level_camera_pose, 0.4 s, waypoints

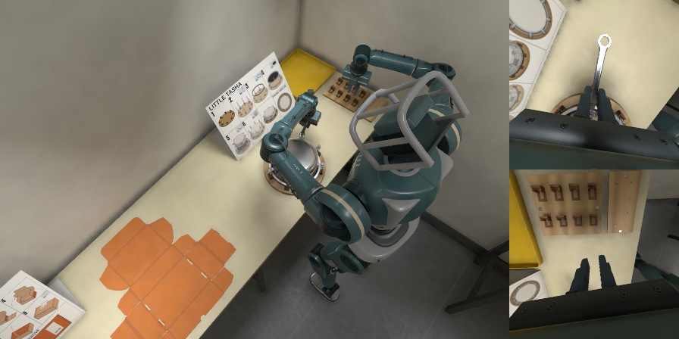R 359 1219 1054, 1 100 0, 87 0 -50, 18. L 147 1272 919, 4 98 20, 90 5 -44, 12. Base. Camera 1381, -6 88 48, 100 6 0
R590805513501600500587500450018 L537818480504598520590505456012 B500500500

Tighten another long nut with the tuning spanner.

L537818480504598520589505455000
